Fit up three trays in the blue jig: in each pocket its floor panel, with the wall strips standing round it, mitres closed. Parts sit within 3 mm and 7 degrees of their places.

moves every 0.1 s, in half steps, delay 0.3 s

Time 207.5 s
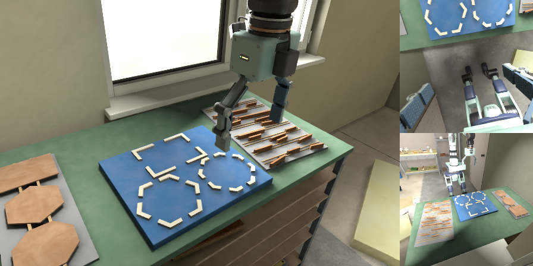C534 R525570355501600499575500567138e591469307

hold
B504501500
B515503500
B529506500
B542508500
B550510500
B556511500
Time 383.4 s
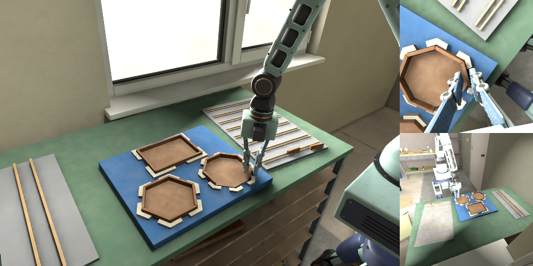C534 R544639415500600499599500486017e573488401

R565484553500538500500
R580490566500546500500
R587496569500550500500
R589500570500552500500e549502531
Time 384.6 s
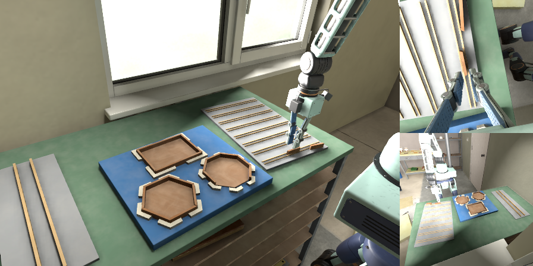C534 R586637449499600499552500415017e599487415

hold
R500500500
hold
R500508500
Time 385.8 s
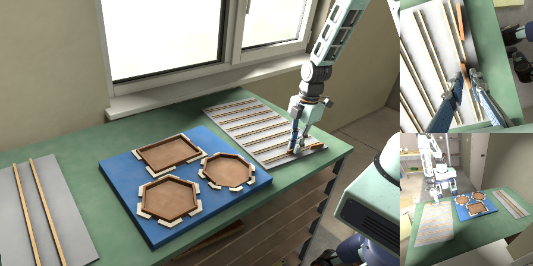C534 R589644451500600499548499412015e598492421

hold
R500494500
R500486500
R500472498
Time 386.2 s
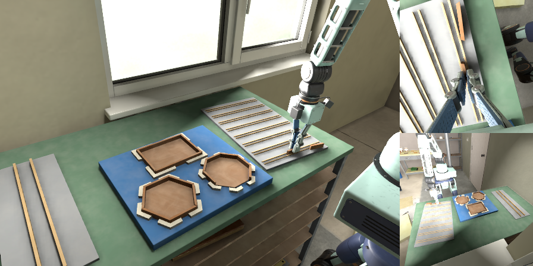C534 R589644451500600499548499412006e598493421

R497454496500498500500
R486450489500484500500
R467458476500464498500
R447470459500442498500
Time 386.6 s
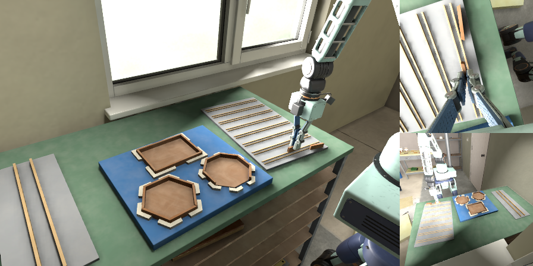C534 R589641451500600499548500412005e599490419

R428484445500424500500
R416492435500410500500
R411494430498404498500
R409494430498402500500e477496484
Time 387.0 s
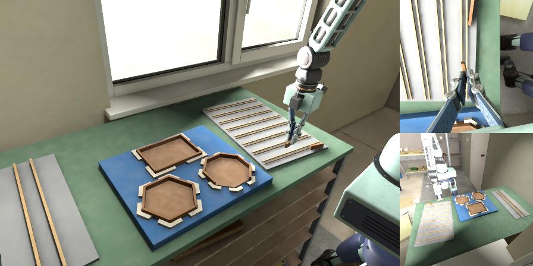C534 R580631444500600500575500433005e598483409

R409496430498404500500e480498490
R411498432500406500500
R409500432500404500500
R413504431498404500500
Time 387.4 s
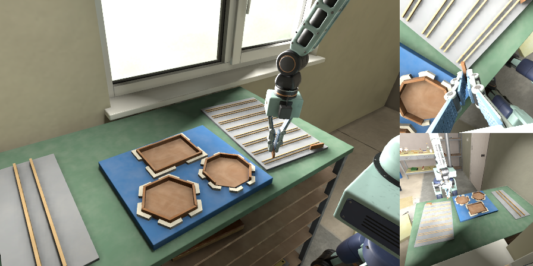C534 R563630431501600500600499492005e591481404

R413508431498404500500
R414514433498408502500
R419516438500416502500
R435516449500430502500
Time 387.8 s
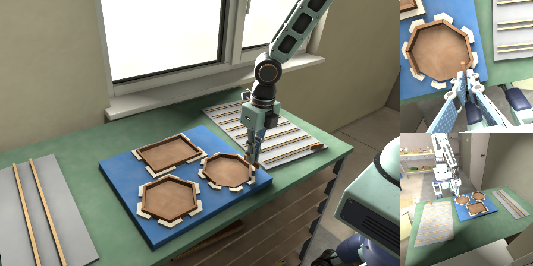C534 R541630414501600501573498569005e584483402

R457512466500452500500
R476506482498472502500e490514512
R491502494e500506510
Re501502504
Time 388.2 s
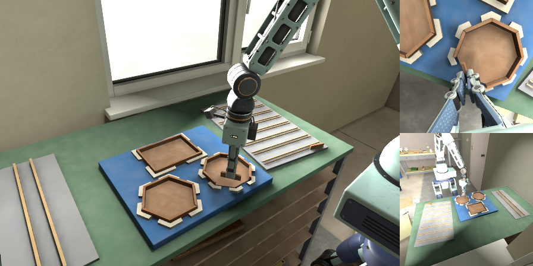C534 R525633401501600502522498597005e573489402

hold
hold
R502504500500500498500
R504510499
R502516502500502498500
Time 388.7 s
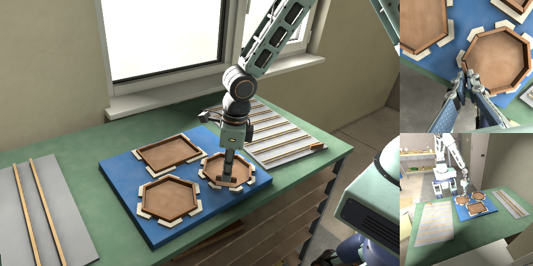C534 R523634400500600501514499599005e572490404

R500518502
R498518502
R498516502
R498510500
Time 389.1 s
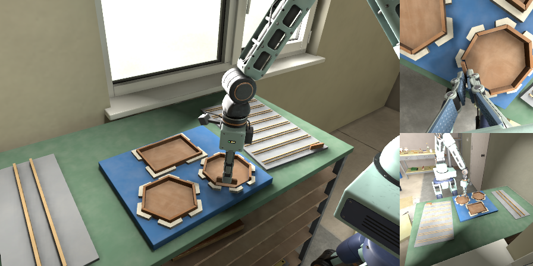C534 R524635400501600501515499599005e570492405

R499504496
R499504496
R500506498
R500506500
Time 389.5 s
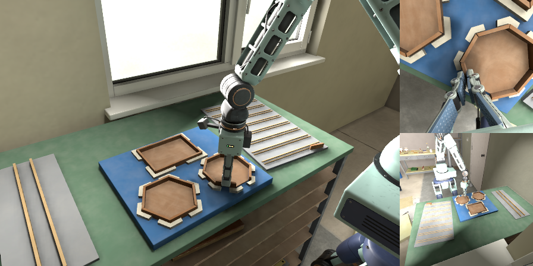C534 R523639400501600501515499599005e568494405

R500504502
hold
hold
hold
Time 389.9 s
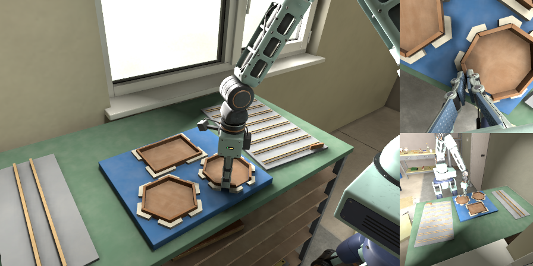C534 R523640400501600501515499599005e567495405

R500500500500500500511
hold
hold
hold
hold
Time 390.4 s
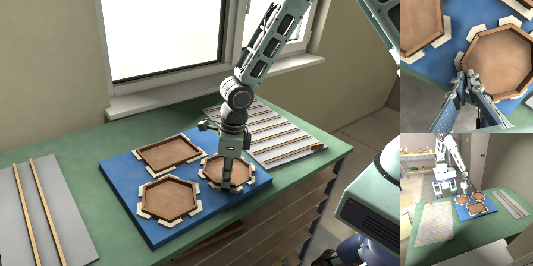C534 R523641400501600501515499599005e567495405

R500494500
R500486500
R507476505500498500500
R516472511
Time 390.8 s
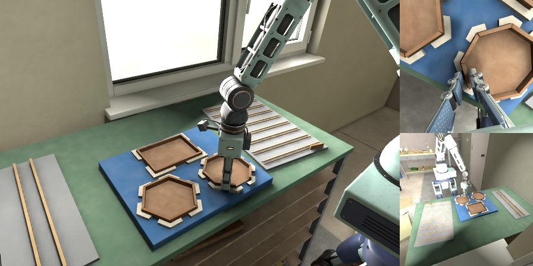C534 R523641400501600501515499599017e567495405

R538474525500494500500
R559480540500490500500
R582488553498486500500
R598494564500484500500
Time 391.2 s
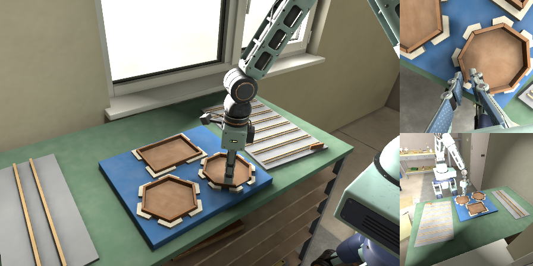C534 R526635402501600501514499599017e571492405

R603496568500484500500e581488527
R603496568500482498500e587492526
R603496568500482498500e583494520
R605496569500484498500e584494514
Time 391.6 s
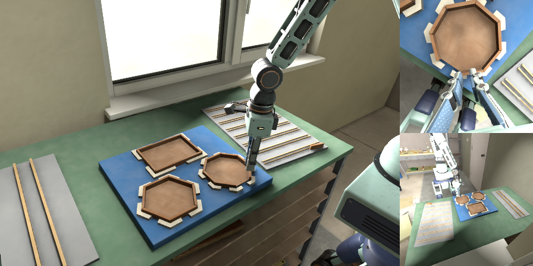C534 R545633415500600501503499600017e585487409

R603498570502484500500e582498513
R603500570502482500500
R605504569502482498500
R605508569502484498500
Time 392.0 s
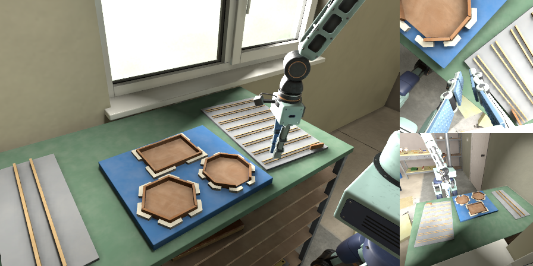C534 R567632430500600500490500599017e605485414

R601514568500484500500
R601518568500482500500
R593520561502484498500
R582520553502486498500
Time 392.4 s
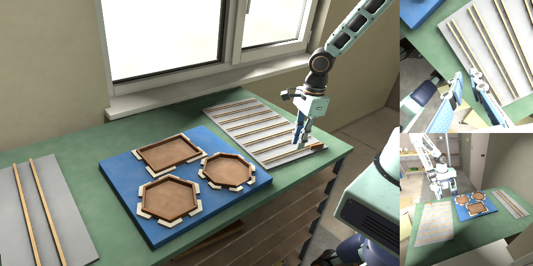C534 R590633445500600500477500597017e624487416

R559518540502490498500
R538512525502494500500
R516504511e515508501
R505500503e504502499
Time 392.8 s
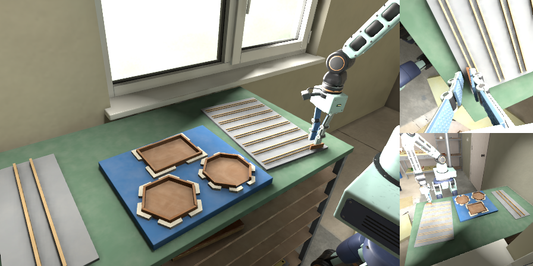C534 R609638458500600499466500594017e640494420

Re498500500
R498500500
hold
hold
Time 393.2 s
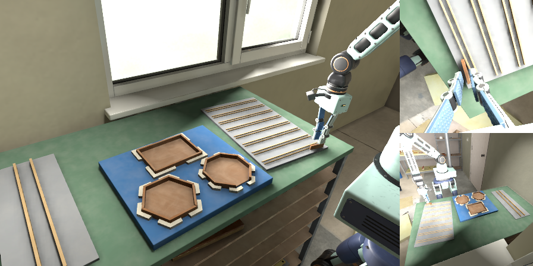C534 R613639460500600500464500593017e644496420

hold
R500514498
R502526498
R500526500
R500520500500500498483
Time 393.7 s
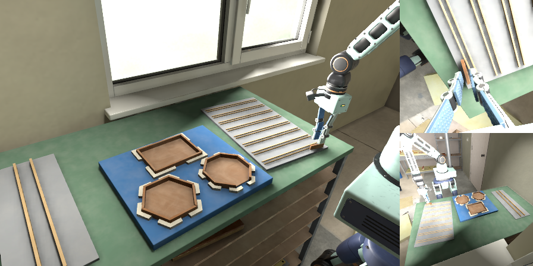C534 R613639460500600500464500593017e643496420

R500510500
R498502500500500500500
hold
hold
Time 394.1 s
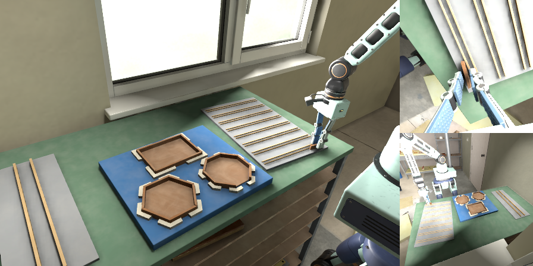C534 R613644460500600500464500593015e642499424

hold
hold
R500492500
R500482500
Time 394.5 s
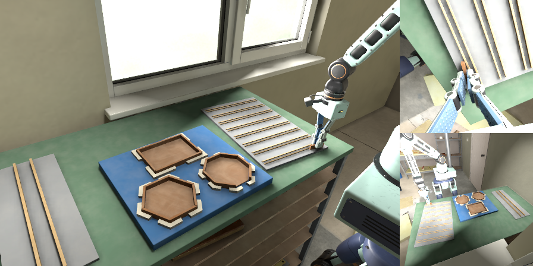C534 R613644460500600500464500593006e642499424

R500468500
R495456497
R483454487500498500500
R466460474500496500500
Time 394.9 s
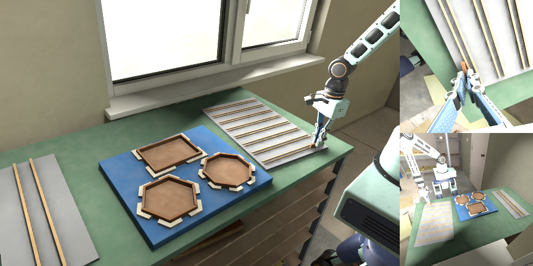C534 R613643460501600500464500593005e642498423

R443472458500494500500
R422484444498492500500e457478490
R410492436498490500500e448482496
R407494432498490500500e440484497
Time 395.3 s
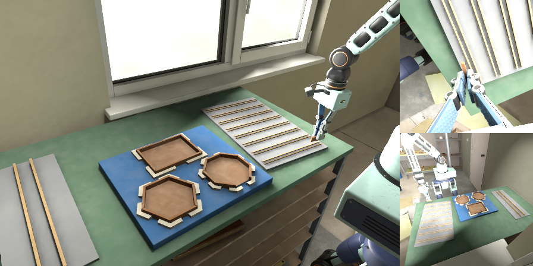C534 R609633457501600501463500593005e640491416

R405494431500490500500e436484496
R407496430500492500500
R405496429498492502500
R405498431498490502500
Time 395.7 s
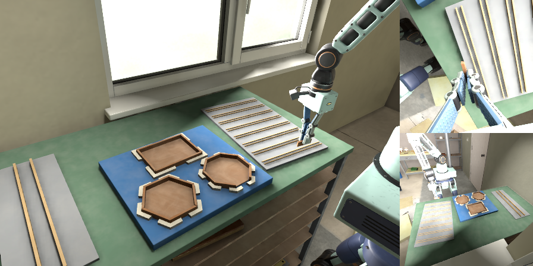C534 R590630443501600500457500590005e628486414

R407500432498490500500
R405504431498490500500
R405510433498490502500
R407514432498490502500e425518504
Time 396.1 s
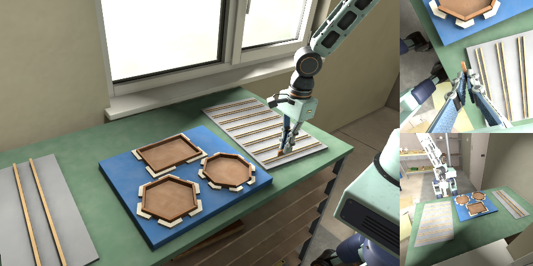C534 R570629428501600501451500587005e613484413

R417514439500492500500e429522504
R429514447500494500500
R447512459498494502500
R467508476
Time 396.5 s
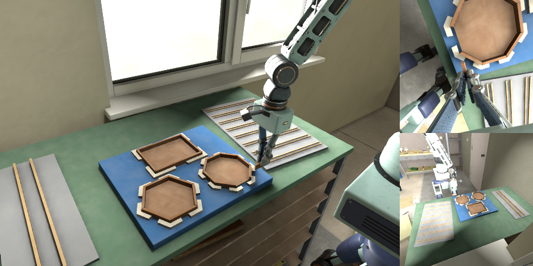C534 R549631413501600501444500583005e595487413

R486504491
hold
hold
hold
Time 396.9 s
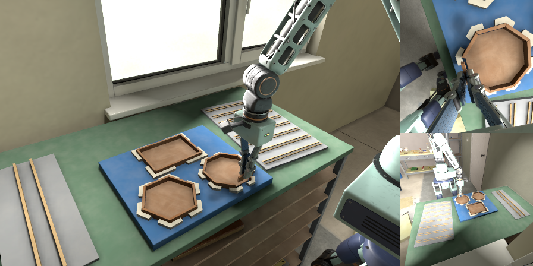C534 R537634403501600500441500580005e584491413

R502504500500500502500
R504510499498500502500
R502514502
R500518502
